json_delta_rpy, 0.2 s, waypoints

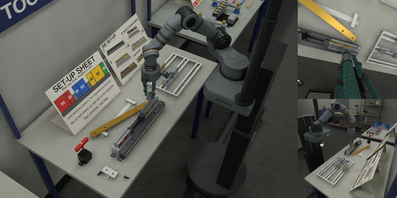R 420 255 1014, -1 -1 -100, 87 -49 0, 35. Base. Camera -221 1310 2295, 36 -58 -73, -85 -53 0

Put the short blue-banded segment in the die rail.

{"arm": {"position": {"x": -1.2, "y": 60.5, "z": 1.0}, "rotation": {"roll": 0.6, "pitch": -0.2, "yaw": -0.8}, "grip": 0.20}, "base": {"forward": 0.0, "left": -0.6, "turn_left": 0.0}}
